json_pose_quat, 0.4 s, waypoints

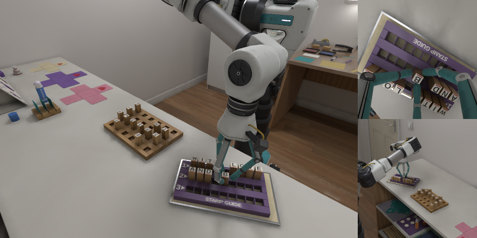R 586 97 54, 2 -2 -100, 43 -90 2, 24, tips 0 -18 199, 16 9 200, -17 9 200. Base. Camera 950 221 477, -66 -51 -56, -61 79 0
{"arm": {"position": [0.586, 0.097, 0.054], "rotation": [0.010, 0.975, 0.222, 0.010], "gripper": 0.024, "thumb": [0.000, -0.018, 0.199], "index": [0.016, 0.009, 0.200], "middle": [-0.017, 0.009, 0.200]}, "base": [0.000, 0.000, 0.000]}

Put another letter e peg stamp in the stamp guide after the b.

{"arm": {"position": [0.583, 0.087, 0.082], "rotation": [0.011, 0.968, 0.252, 0.008], "gripper": 0.027, "thumb": [0.000, -0.019, 0.199], "index": [0.017, 0.009, 0.200], "middle": [-0.018, 0.009, 0.200]}}
